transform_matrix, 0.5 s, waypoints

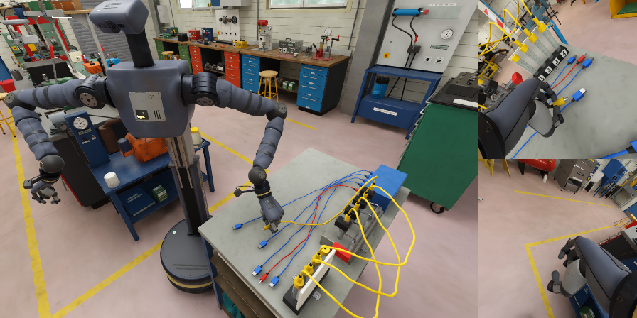R 291 -481 121, 11 3 -99, -4 -100 -4, 17, tips 17 25 106, 17 69 108, 6 43 74, -10 40 66, -21 40 59. L 344 472 54, 4 3 -100, -85 -53 -5, 0, tips 17 -39 104, 19 -60 107, 6 -44 63, -10 -42 56, -22 -41 51. Base. Camera 901 412 807, -81 -7 -59, -6 100 -4
right matrix: 0.993 -0.041 0.110 0.291 -0.045 -0.998 0.034 -0.481 0.108 -0.039 -0.993 0.121; gripper: 0.017; thumb: 0.017 0.025 0.106; index: 0.017 0.069 0.108; middle: 0.006 0.043 0.074; ring: -0.010 0.040 0.066; little: -0.021 0.040 0.059
left matrix: 0.526 -0.849 0.043 0.344 -0.850 -0.525 0.033 0.472 -0.006 -0.054 -0.999 0.054; gripper: 0.000; thumb: 0.017 -0.039 0.104; index: 0.019 -0.060 0.107; middle: 0.006 -0.044 0.063; ring: -0.010 -0.042 0.056; little: -0.022 -0.041 0.051
base: 0.000 0.000 0.000

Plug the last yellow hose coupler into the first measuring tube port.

right matrix: 0.993 -0.041 0.109 0.291 -0.045 -0.998 0.034 -0.481 0.108 -0.039 -0.993 0.121; index: 0.017 0.070 0.108; middle: 0.006 0.044 0.074; little: -0.021 0.039 0.059
left matrix: 0.515 -0.855 -0.055 0.366 -0.786 -0.497 0.366 0.499 -0.340 -0.146 -0.929 0.177; thumb: 0.023 -0.066 0.081; index: 0.026 -0.029 0.083; middle: 0.006 -0.045 0.063; ring: -0.010 -0.044 0.055; little: -0.022 -0.042 0.051
